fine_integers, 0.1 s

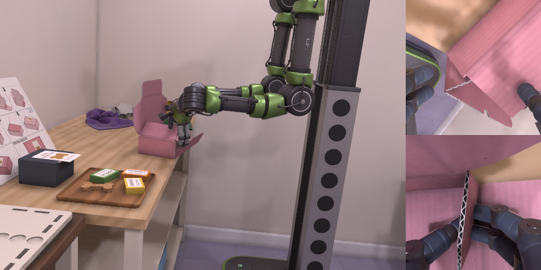R 523 -93 21, 39 1 -92, -18 -98 -9, 0, tips 0 -10 144, 12 6 145, -12 2 143. L 466 144 93, 14 -48 -87, 51 -71 48, 87, tips 0 55 145, 12 -49 147, -12 -49 147. Base. Camera 310 1495 414, 4 -97 -22, -99 -6 8
52287,-9265,2070,-30134,3057,-6186,0,0,-960,14421,1152,627,14472,-1151,202,14303,46607,14445,9301,25093,7457,9,8694,0,5526,14469,1151,-4872,14677,-1152,-4886,14652,0,0,0

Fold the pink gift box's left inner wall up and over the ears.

51842,-9314,258,-30275,2942,-5863,0,0,1475,13057,1151,-1173,13616,-1152,-1167,13742,46198,14231,8680,22872,10000,117,8670,0,5424,14573,1151,-4935,14671,-1152,-4949,14646,-4,3,-1
